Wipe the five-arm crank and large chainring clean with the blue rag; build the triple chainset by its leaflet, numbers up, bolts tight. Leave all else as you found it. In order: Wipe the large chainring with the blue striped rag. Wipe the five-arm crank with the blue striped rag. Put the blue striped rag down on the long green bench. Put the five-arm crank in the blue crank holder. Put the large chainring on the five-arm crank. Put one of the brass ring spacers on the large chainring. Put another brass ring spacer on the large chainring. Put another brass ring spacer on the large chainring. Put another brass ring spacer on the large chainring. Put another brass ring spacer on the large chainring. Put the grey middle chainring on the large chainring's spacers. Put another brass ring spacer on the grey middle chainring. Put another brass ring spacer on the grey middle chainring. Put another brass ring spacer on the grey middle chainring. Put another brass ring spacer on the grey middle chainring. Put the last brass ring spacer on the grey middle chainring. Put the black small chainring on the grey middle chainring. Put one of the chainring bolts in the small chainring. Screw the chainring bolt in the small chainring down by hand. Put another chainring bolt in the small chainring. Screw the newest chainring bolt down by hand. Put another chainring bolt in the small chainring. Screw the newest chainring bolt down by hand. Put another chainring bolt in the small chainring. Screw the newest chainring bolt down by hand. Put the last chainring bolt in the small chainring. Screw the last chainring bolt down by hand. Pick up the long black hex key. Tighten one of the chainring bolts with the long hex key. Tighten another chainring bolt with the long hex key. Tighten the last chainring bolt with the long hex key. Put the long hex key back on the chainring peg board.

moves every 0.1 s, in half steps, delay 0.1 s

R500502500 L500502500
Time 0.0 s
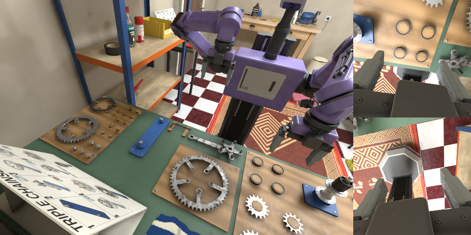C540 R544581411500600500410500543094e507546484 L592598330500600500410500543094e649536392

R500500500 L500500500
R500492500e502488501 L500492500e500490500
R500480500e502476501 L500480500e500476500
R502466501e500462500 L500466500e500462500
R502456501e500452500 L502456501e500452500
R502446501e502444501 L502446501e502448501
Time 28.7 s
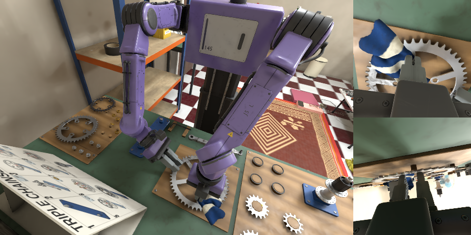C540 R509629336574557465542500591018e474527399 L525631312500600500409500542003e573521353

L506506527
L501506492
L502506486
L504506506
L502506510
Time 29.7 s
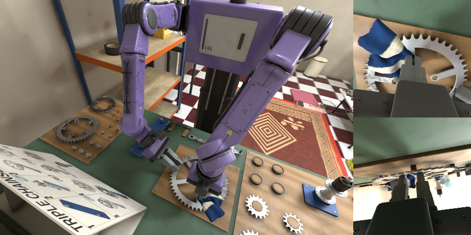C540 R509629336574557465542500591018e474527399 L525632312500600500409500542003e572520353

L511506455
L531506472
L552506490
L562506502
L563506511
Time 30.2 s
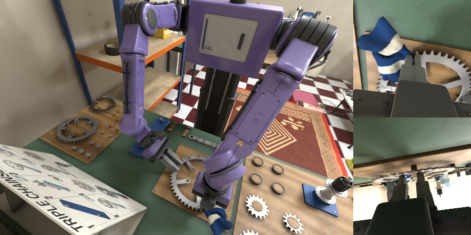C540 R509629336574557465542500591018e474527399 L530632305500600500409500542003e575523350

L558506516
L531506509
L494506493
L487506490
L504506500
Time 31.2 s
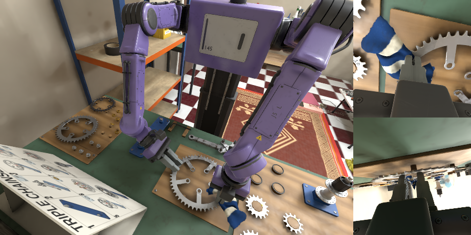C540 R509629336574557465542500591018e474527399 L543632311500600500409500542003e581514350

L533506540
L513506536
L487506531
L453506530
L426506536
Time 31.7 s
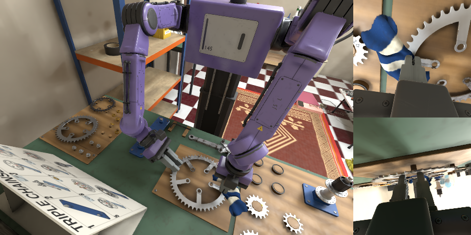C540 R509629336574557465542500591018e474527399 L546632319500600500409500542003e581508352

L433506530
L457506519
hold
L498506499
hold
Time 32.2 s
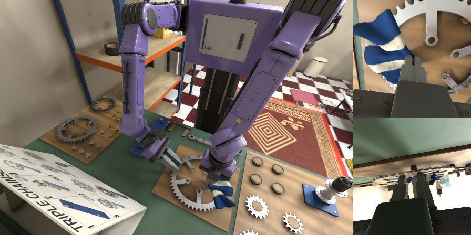C540 R509629336574557465542500591018e474527399 L536632324500600500409500542003e574509355

hold
hold
L510506491
L528506481
L555506469
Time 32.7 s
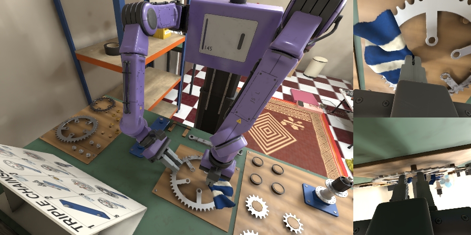C540 R509629336574557465542500591018e474527399 L536632324500600500409500542003e574509355

L576506459
L574506475
L553506503
L532506533
L516506548
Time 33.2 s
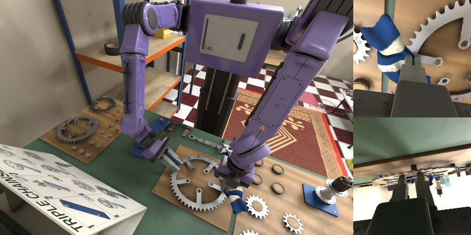C540 R509629336574557465542500591018e474527399 L549632320500600500409499542003e581507352

L508506553
L501506555
L497506553
L491506553
L496506524
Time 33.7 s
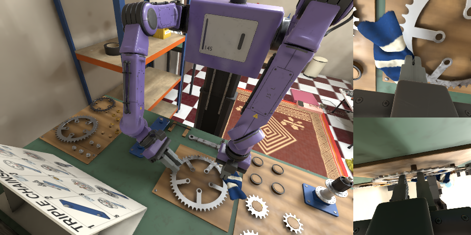C540 R509629336574557465542500591018e474527399 L550632332500600500409500542003e579503356

L503506488
L506506481
R503512499 L500506504
L490506535
L479506550
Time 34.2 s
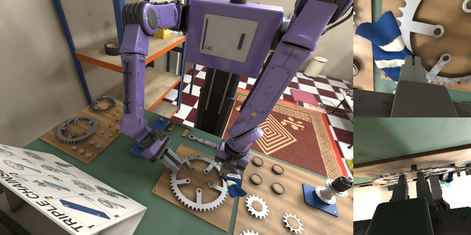C540 R509629336574557465542500591018e474527399 L549632334500600500409500542003e578502356

L471506553
L464506548
L464506524
L463506495
L461506468
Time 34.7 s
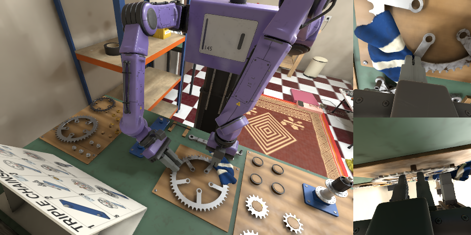C540 R509629336574557465542500591018e474527399 L543632343500600500409500542003e572500362

L462506458
L460506455
L462506456
L480506476
L504504502
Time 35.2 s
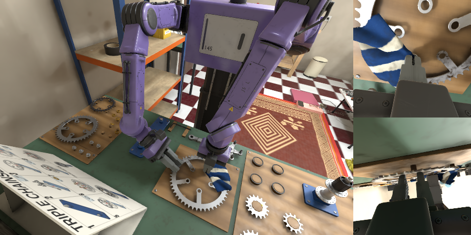C540 R509629336574557465542500591018e474527399 L535632335500600500409500542003e570505361

L508506506
L495506491
L492506488
L507506503
L527506524
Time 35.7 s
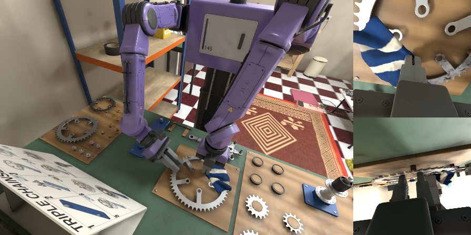C540 R509629336574557465542500591018e474527399 L534632335500600500409500542003e570505361

L537506535
L540506539
L540506539
L521506537
L494506534
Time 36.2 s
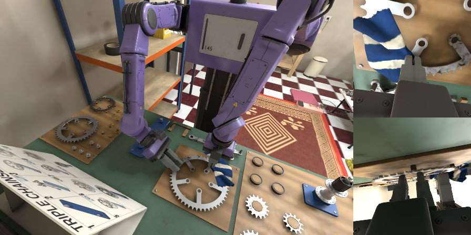C540 R509629336574557465542500591018e474527399 L541632343500600500409500542003e571501362

L470506531
L456506527
L449506522
L447506517
L442506508
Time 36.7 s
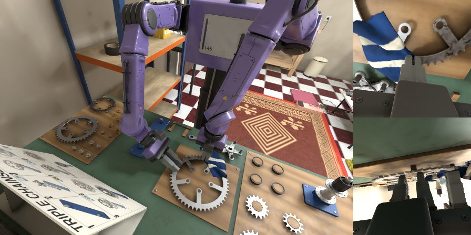C540 R509629336574557465542500591018e474527399 L534632349500600500409500542003e566501367

L439506505e468522523
L436506497
L437506489e477530508
L461504490
L496504494
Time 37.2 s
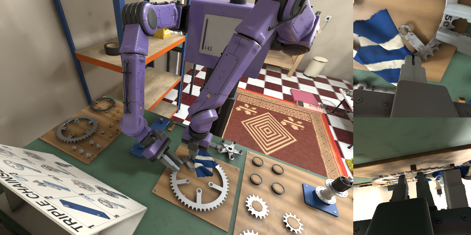C540 R509629336574557465542500591018e474527399 L522632350500600500409500542003e562505369

L528506501
L543506505
L523506501
L487504495
L456504486
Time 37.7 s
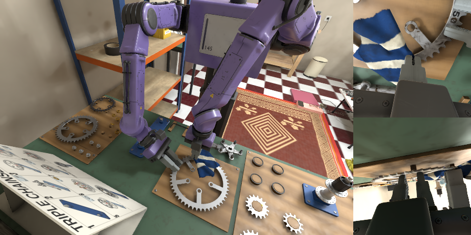C540 R509629336574557465542500591018e474527399 L525632350500600500409500542003e563504368

L441506479e475536507
L459506469
L489506460
L514506452
L526504448
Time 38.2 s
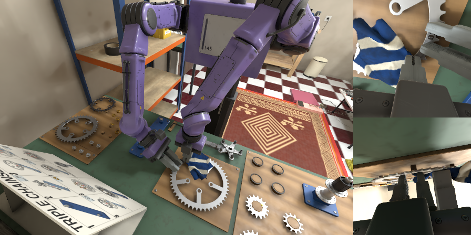C540 R509629336574557465542500591018e474527399 L517632345500600500409500542003e562508367

L529506447
L530506450
L516506472
L499506502
L484506528
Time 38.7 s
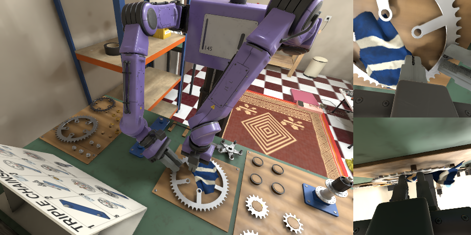C540 R509629336574557465542500591018e474527399 L522632337500600500409500542003e567509361

L476506542
L473506547
L476506546
L489506526
L505506493
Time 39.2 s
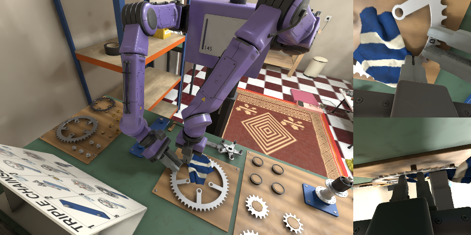C540 R509629336574557465542500591018e474527399 L517632346500600500409500542003e562509366

L519506465
L527506451
L531506448
L530506450
L524506460
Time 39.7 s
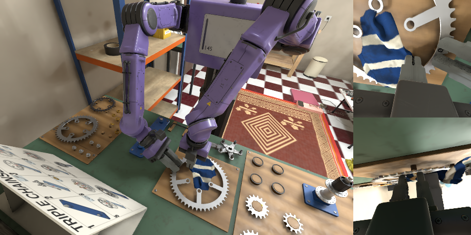C540 R509629336574557465542500591018e474527399 L521632339500600500409500542003e565509364

hold
hold
hold
hold
L510478498e507480503
L520446500e522454505
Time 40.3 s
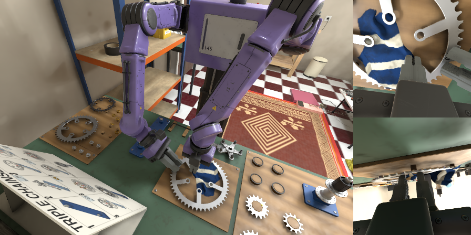C540 R509629336574557465542500591018e474527399 L523632335500600500409500542003e567510361

L530408502
L533392514
L526400550
R501506503 L514426589
R501484503 L500468622
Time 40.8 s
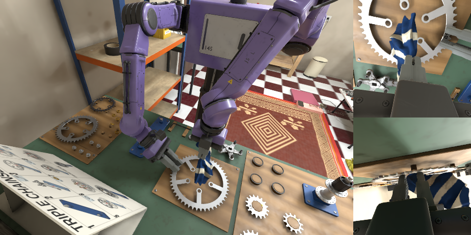C540 R509630336574557465542500591018e474527399 L528612340499600500409499542003e576494364

R498460504 L491498629e466470566
R500456500 L492510596e481494524
L498508551e505510483
Le521520455
Le528528445
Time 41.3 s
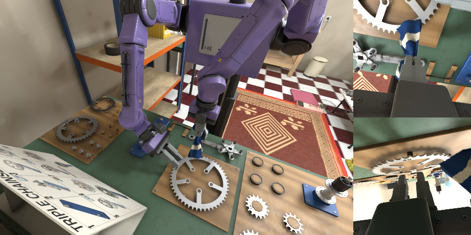C540 R509623337574558465542500591018e474521400 L526610361500600500409500542003e575486372

Le531534443
Le531542442
R500484504500500500540 L499504517e519540456
R499444508500500500540e490446519 L494510556e481522494
R497410512500500500540e489416530 L489516591e445504531
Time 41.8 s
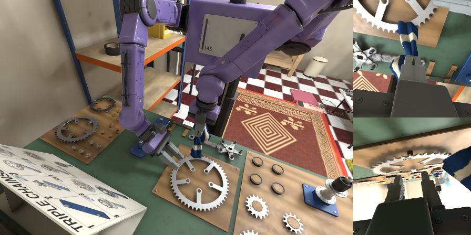C540 R509622337574558465542500591047e474520400 L526611362500600500409500542003e585493358

R496396516500500500536e491408537 L488518604e428494552
R497412516e490424535 L491514587e438494550
R500448511 L496508550
R502480501
L504504500
